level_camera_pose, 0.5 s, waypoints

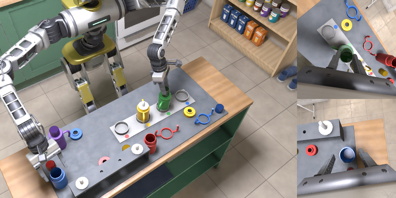R -318 1068 469, 31 89 -33, -73 1 -68, 74. L 118 1028 865, 26 95 -16, -29 -8 -95, 38. Base. Camera 1185, 3 79 61, 100 -4 0
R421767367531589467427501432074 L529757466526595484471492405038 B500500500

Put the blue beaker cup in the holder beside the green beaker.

R421776367531589467428500431017 L530760466514599496472500404028
